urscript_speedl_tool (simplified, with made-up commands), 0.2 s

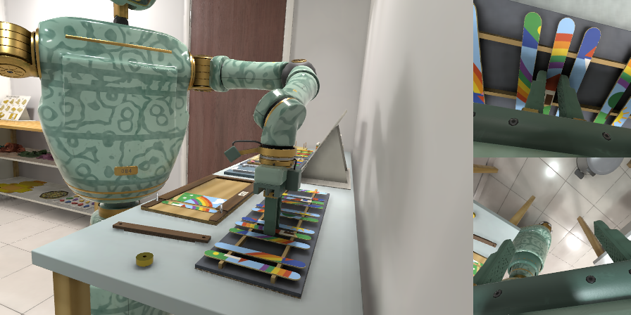R -420 -85 245, 0 100 0, -88 0 -48, 110. L 78 211 507, 0 100 0, 39 0 92, 17. Base. Camera 240, 1 16 99, 100 -5 0

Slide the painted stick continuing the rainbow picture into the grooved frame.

right: speedl(in_tool([0.000, 0.000, 0.000, 0.00, 0.00, 0.00]), a=5)
right: rq_move(0)
left: speedl(in_tool([0.004, 0.000, -0.037, 0.00, 0.00, 0.35]), a=5)
left: rq_move(226)
set_base([0.000, 0.000, 0.00])
